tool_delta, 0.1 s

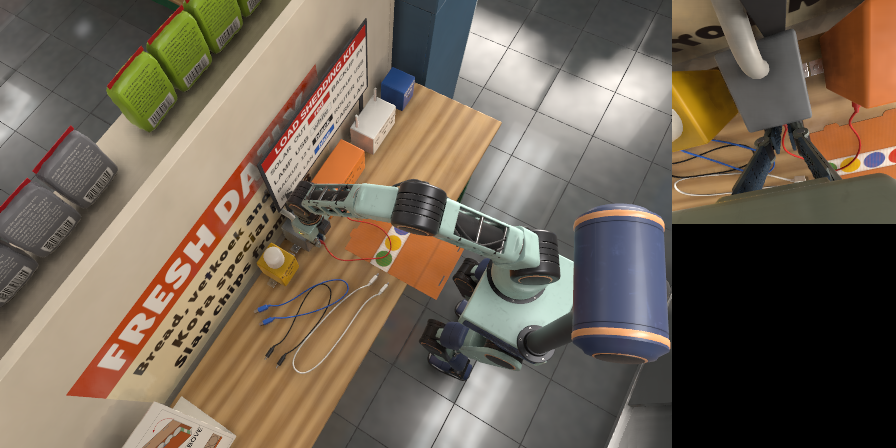R -149 1394 496, 2 100 -2, 54 1 84, 11. Base. Camera 1451, -6 93 36, 100 7 0

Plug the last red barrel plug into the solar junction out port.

R498501500500499500513 B500500500
